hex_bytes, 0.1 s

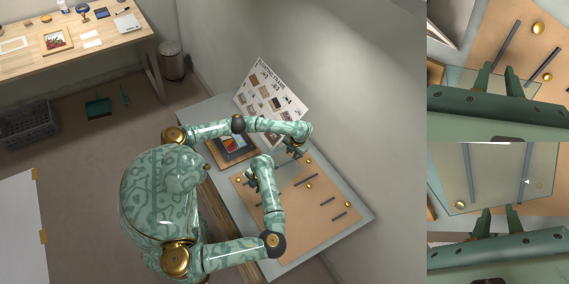R 163 1113 474, -3 100 -2, 67 1 -74, 28. L 356 1112 647, 3 100 2, 67 0 -74, 28. Base. Camera 1201, -2 84 55, 100 2 0

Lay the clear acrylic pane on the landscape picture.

7F58327F97F5803772BE47F57B17F7804808785BFA800800800
